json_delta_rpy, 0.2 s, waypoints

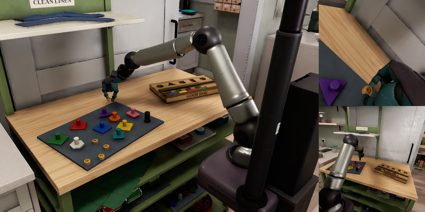R 708 156 70, 5 2 -100, 94 35 5, 7, tips 19 31 123, 15 62 125, 7 44 64, -10 41 57, -22 41 52. Base. Camera -322 758 625, 67 -59 -45, -66 -75 2

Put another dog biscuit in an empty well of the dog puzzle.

{"arm": {"position": {"x": 5.2, "y": -68.9, "z": 19.1}, "rotation": {"roll": 0.0, "pitch": 0.1, "yaw": 0.0}, "grip": 0.00, "thumb": {"thumb_x": -2.0, "thumb_y": 6.0, "thumb_z": -2.0}, "index": {"index_x": 1.0, "index_y": -7.0, "index_z": -2.0}, "middle": {"middle_x": 0.0, "middle_y": 1.0, "middle_z": -1.0}, "ring": {"ring_x": -0.8, "ring_y": 0.3, "ring_z": -1.0}, "little": {"little_x": 0.0, "little_y": 1.0, "little_z": -1.0}}}
